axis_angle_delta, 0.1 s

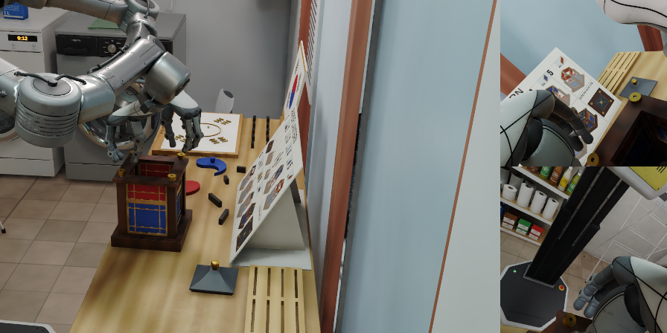R 472 -48 231, 0 0 -100, -95 32 0, 26, tips 15 30 134, 26 72 136, 7 72 135, -11 44 71. L 575 72 222, -1 -1 -100, -91 42 1, 26, tips 15 -29 134, 25 -72 135, 7 -72 135, -11 -43 71. Base. Camera 848 -1397 842, -6 91 -41, 100 9 4

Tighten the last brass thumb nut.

right position: -1.0 0.1 0.0; rotation: -0.04 0.00 1.00 14.0; gripper: 2.6; thumb: 0.0 0.0 0.0; index: 0.0 0.0 0.0; middle: 0.0 0.0 0.0; ring: 0.0 0.0 -0.1
left position: 0.3 0.1 -0.4; rotation: 0.49 -0.40 0.78 1.1; gripper: 2.6; thumb: 0.0 0.0 0.0; index: 0.0 0.0 0.0; middle: 0.0 -0.1 0.0; ring: 0.0 0.0 0.0
base: 0.0 0.0 0.0
